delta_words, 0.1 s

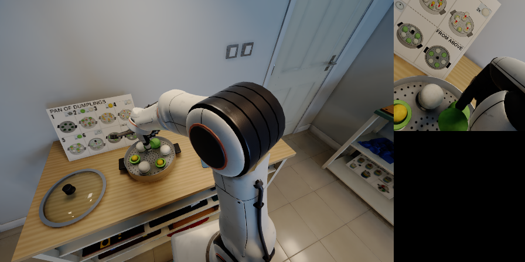R -250 611 536, 1 100 1, -33 -1 95, 28, tips 21 31 176, 21 99 178, 9 61 98, -14 58 87, -30 57 79. Base. Camera 748, 0 70 72, 100 0 0

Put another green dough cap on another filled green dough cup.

R left 47 down 5 near 25 ccw 3 close 14t500503500i500497500m500500500r500500500l500500500 B500500500
